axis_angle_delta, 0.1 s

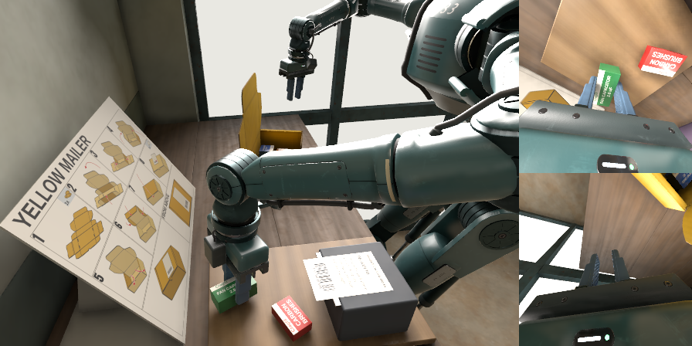R 442 -248 953, 9 -7 -99, 67 75 1, 24. L 438 465 867, 5 5 -100, -70 71 0, 31. Base. Camera 314 782 1296, 20 -82 -53, -97 -22 -3

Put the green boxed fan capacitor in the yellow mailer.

right position: 0.0 0.0 0.0
left position: 0.0 0.0 4.3; gripper: 2.6
base: 0.0 0.0 0.0
